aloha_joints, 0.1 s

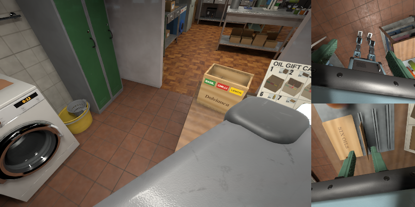R joints 72 143 -94 82 -64 74 -101, -110 -756 1083, -1 1 -100, 58 -81 -1, 35. L joints 137 22 -84 76 -59 116 -117, 414 122 1383, 0 0 -100, 0 -100 0, 110. Torso joints 508. Base. Head -33 44. Camera 95 -45 1437, 60 -39 -70, -54 -84 0
[2.385, 0.387, -1.470, 1.323, -1.032, 2.018, -2.048, 1.00, 1.249, 2.502, -1.637, 1.437, -1.115, 1.290, -1.766, 0.32, 0.508, 0.000, 0.000, 0.000, -0.575, 0.768]

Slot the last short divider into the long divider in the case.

[2.385, 0.388, -1.470, 1.323, -1.032, 2.018, -2.049, 1.00, 1.277, 2.487, -1.693, 1.453, -1.138, 1.235, -1.753, 0.32, 0.508, 0.000, 0.000, 0.000, -0.572, 0.766]
